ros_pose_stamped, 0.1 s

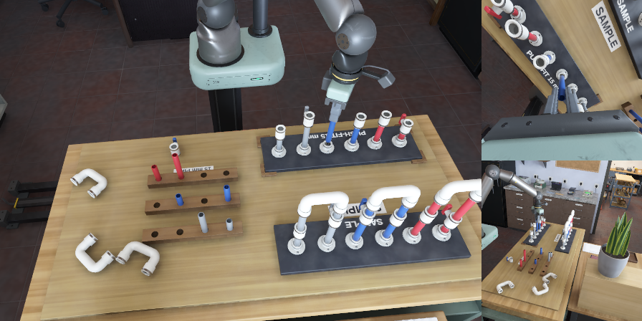R 472 277 160, 0 0 -100, 87 -50 0, 13. Base. Camera 1077 13 803, -60 2 -80, 8 100 -4
pose: {position: {x: 0.4723, y: 0.2767, z: 0.1602}, orientation: {x: 0.867, y: 0.499, z: -0.001, w: 0.001}}
gripper: {position: 0.0132}
base: {forward: 0.0000, left: 0.0000, turn_left: 0.000}

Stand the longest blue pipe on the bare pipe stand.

pose: {position: {x: 0.4726, y: 0.2765, z: 0.1586}, orientation: {x: 0.866, y: 0.500, z: -0.001, w: 0.001}}
gripper: {position: 0.0003}
base: {forward: 0.0001, left: -0.0002, turn_left: 0.000}
